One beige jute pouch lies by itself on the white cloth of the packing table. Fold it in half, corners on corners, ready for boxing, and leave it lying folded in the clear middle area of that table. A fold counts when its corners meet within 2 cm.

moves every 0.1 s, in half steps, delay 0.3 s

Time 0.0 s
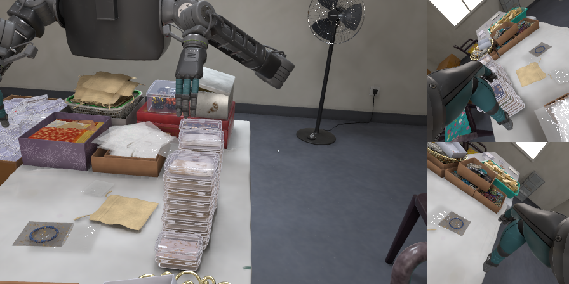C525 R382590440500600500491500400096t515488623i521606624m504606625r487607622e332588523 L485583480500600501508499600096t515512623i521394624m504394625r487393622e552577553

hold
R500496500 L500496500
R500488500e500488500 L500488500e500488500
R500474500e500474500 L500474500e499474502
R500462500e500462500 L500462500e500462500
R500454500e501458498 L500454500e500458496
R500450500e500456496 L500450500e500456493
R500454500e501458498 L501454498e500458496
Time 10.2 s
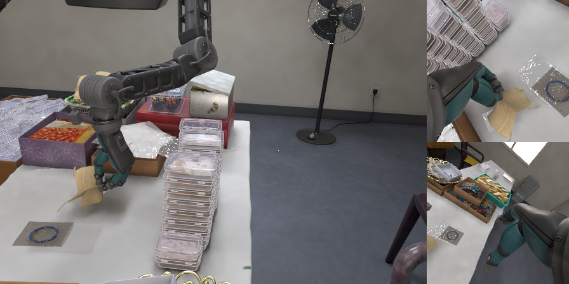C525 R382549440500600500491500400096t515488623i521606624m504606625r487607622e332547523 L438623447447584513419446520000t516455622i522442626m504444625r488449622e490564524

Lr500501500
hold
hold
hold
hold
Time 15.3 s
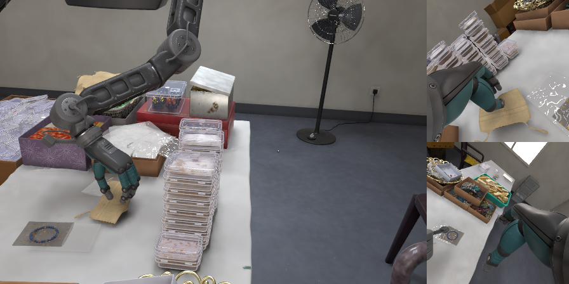C525 R382549440500600500491500400096t515488623i521606624m504606625r487607622e332547523 L449629441506600498405506531017t516467623i521435625m504435625r487436622e478559518

hold
Lm500499500
hold
hold
hold
hold
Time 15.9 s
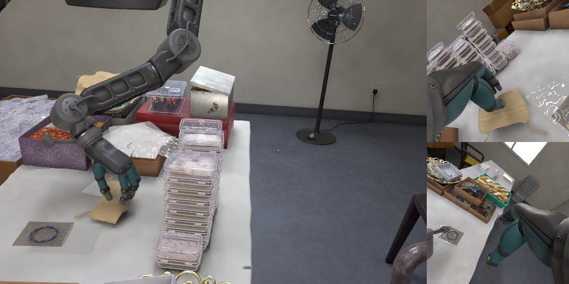C525 R382549440500600500491500400096t515488623i521606624m504606625r487607622e332547523 L449629441506600498405506532023t515472624i521434626m504434625r487434622e478559517

hold
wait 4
L494500501499504502500t500510500i500490500m500490500r500490500
L491502503501508503500t500515500i500486500m500485500r500486500
L490506505501510503500i500488500
L491508503501508503500m500494500r500494500
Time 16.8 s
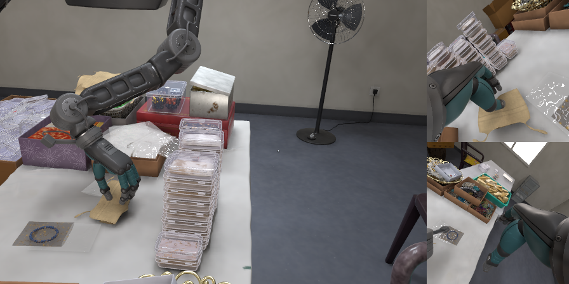C525 R382549440500600500491500400096t515488623i521606624m504606625r487607622e332547523 L449629441506600498405506532023t515472624i521434626m504434625r487434622e478559517

L493510503
L497512501502502501500
L497514501
L500516500
L500518500
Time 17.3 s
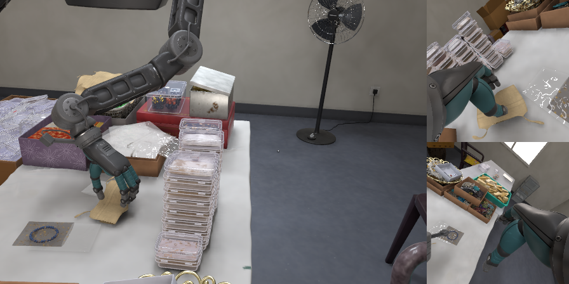C525 R382549440500600500491500400096t515488623i521606624m504606625r487607622e332547523 L446631442503600498408504538052t515487624i521420626m504420625r487420622e479560518

L500520500
L500518500
L500516500
L500514500
L500510500
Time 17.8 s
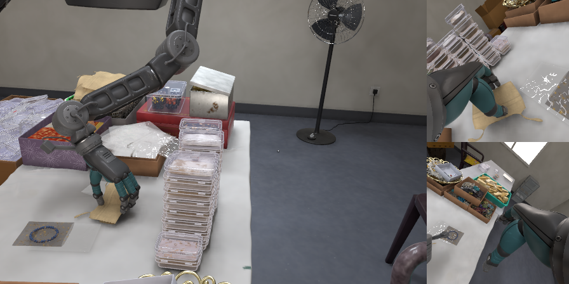C525 R382549440500600500491500400096t515488623i521606624m504606625r487607622e332547523 L446635442503600499408503539052t515487624i521420626m504420625r487419622e477560519

hold
Lt501500500
hold
hold
hold
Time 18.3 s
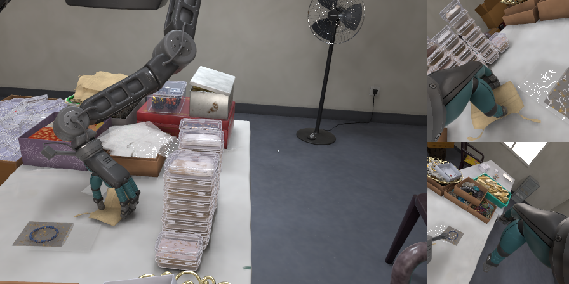C525 R382549440500600500491500400096t515488623i521606624m504606625r487607622e332547523 L446638442503600499408503539052t514487624i521420626m504420625r487419622e475560519

Lt502500500
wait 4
Lt502498500i500502500m500501500r500501500
L506502499t501488500i500512500m500512500r500512500
L509502497i500512500
L512502496t500488500i500506500m500511500r500507500
L514502497498500499500t500497500i500504500r500504500
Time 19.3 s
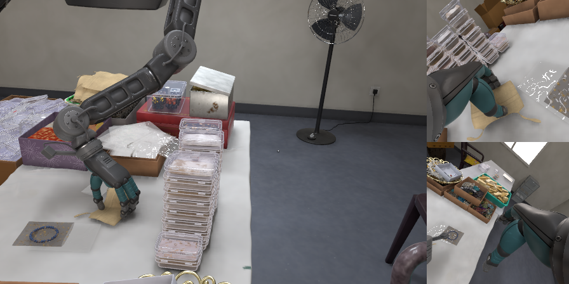C525 R382549440500600500491500400096t515488623i521606624m504606625r487607622e332547523 L446638442503600499408503539051t515486624i521421626m504420625r487420622e475560519

L512502496t500497500
L509502497499500497500t500495499i500505499m500502499r500508500
Lt502481495i500511497m500506498r500507500
Lt503472491i499516495m501509497r500506500
Lt502480494i499511497m501507498
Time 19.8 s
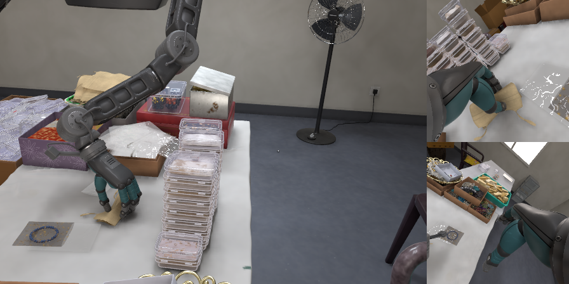C525 R382549440500600500491500400096t515488623i521606624m504606625r487607622e332547523 L449638441503600498408503539030t515478625i521433626m504433626r487432622e477560519

Lt500493499i500505499m500503500r500503500
Lt500499501i500503500r500503500
Lt500500501r500504499
Lt499501500m500502500r500504499
Lt499501501i500502500r500504499
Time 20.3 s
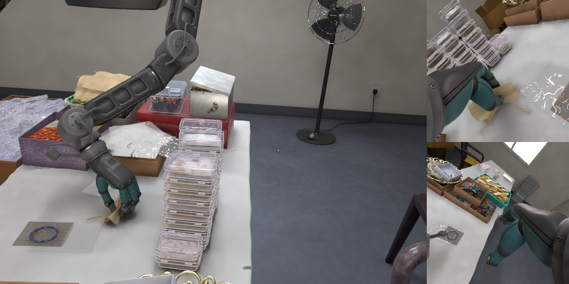C525 R382549440500600500491500400096t515488623i521606624m504606625r487607622e332547523 L449638441504600498408504539008t516463622i521440624m504439624r487440622e477560519

Lt499502501m500501501
Lt499502501i500501500
Lr500502500
Lm500501500
hold
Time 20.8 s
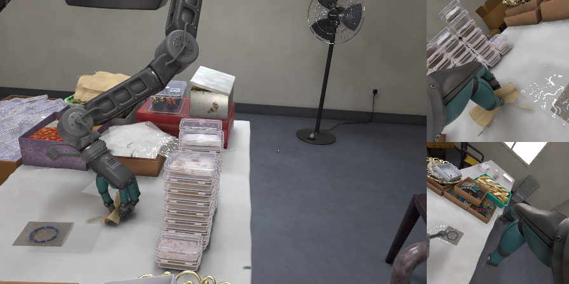C525 R382549440500600500491500400096t515488623i521606624m504606625r487607622e332547523 L449638441504600498408505539012t516467624i520441625m504440625r487444621e477560518

hold
L499496502t499501500
L499490502
L499492502
L502496501
hold
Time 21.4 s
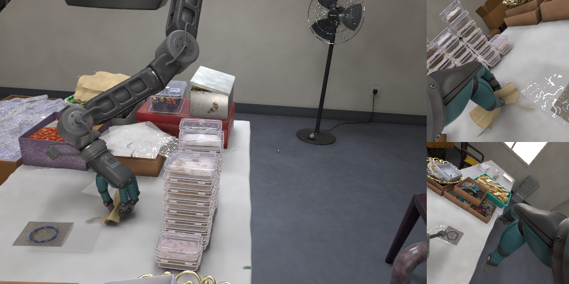C525 R382549440500600500491500400096t515488623i521606624m504606625r487607622e332547523 L449637441504600498408504539013t516469624i520441625m504440625r487445622e477560518

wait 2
L500498500t499500500i501499500m500499500r500499500
L501496498t500505501i501494501m500494501r500492501
L501492498t500510500i500487500m500487500r500485500
L500488500t500511500i500486500m500486500r501483500
L500484500
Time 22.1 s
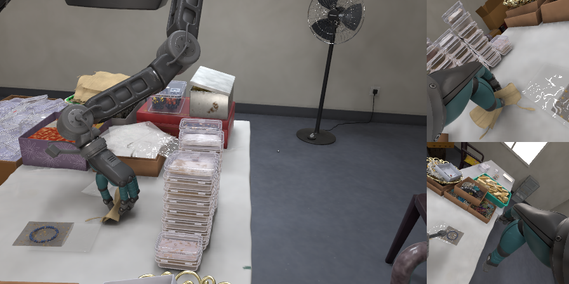C525 R382549440500600500491500400096t515488623i521606624m504606625r487607622e332547523 L449636441504600498408504539014t515470624i521441625m504441625r487445622e478560519

L500480500501500503500r500493500
L498476496
L498474492
L496474488
L497476486
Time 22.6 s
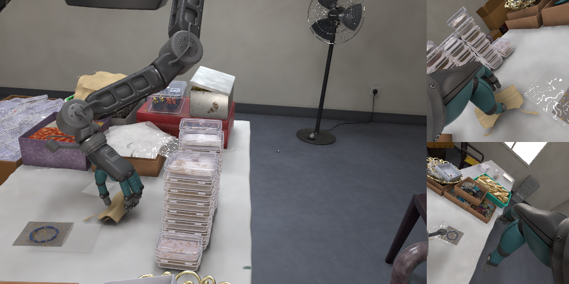C525 R382549440500600500491500400096t515488623i521606624m504606625r487607622e332547523 L449633441503600498408504539041t515481624i521425625m504425625r488426622e480560519

L498486492
L499496497
L500500500502500501500
L500500500
hold
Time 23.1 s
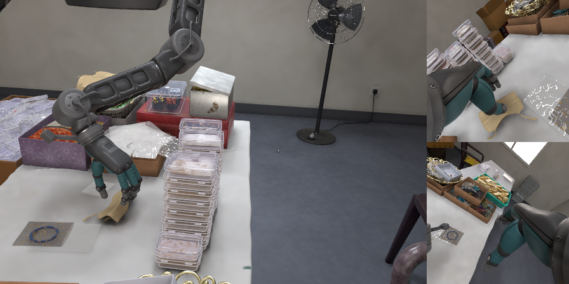C525 R382549440500600500491500400096t515488623i521606624m504606625r487607622e332547523 L449627438503600498408503539042t515482624i521425625m504425625r487424622e481558517

hold
Lt500497500i500504500m500504500r500504500
Li501507501m499507502r499507502
Li501514497m500514495r500514496
Li501514497m501514495r500514496
